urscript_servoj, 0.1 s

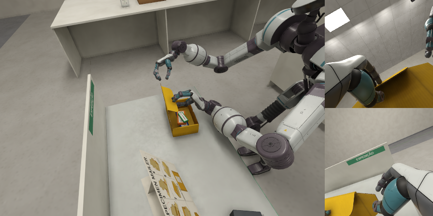R joints 57 31 -5 104 61 -68 47, 814 -218 224, 14 81 -57, 99 -17 1, 28, tips 21 34 153, 30 82 154, 6 82 154. L joints 92 31 -101 107 -61 -92 107, 777 0 192, 99 1 -10, -10 0 -99, 22, tips 21 -38 153, 28 -80 154, 6 -81 154. Torso joints 429. Base. Camera 914 740 904, -5 -70 -71, -98 15 -8
servoj([0.9912, 0.5448, -0.0848, 1.8080, 1.0636, -1.1822, 0.8166]) # right
rq_move(195) # right
set_thumb([0.021, 0.034, 0.153]) # right
set_index([0.030, 0.082, 0.154]) # right
set_middle([0.006, 0.082, 0.154]) # right
servoj([1.6067, 0.5479, -1.7644, 1.8667, -1.0676, -1.6006, 1.8721]) # left
rq_move(207) # left
set_thumb([0.021, -0.038, 0.153]) # left
set_index([0.028, -0.080, 0.154]) # left
set_middle([0.006, -0.081, 0.154]) # left
set_torso([0.429])
set_base([0.000, 0.000, 0.0000])

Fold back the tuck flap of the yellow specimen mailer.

servoj([0.9899, 0.5449, -0.0846, 1.8099, 1.0628, -1.1822, 0.8174]) # right
rq_move(194) # right
set_thumb([0.022, 0.033, 0.153]) # right
set_index([0.030, 0.083, 0.154]) # right
servoj([1.5903, 0.5892, -1.7418, 2.0056, -0.9655, -1.6352, 1.8090]) # left
rq_move(199) # left
set_thumb([0.021, -0.035, 0.153]) # left
set_index([0.032, -0.083, 0.153]) # left
set_middle([0.005, -0.082, 0.152]) # left
set_base([0.000, 0.000, -0.0004])
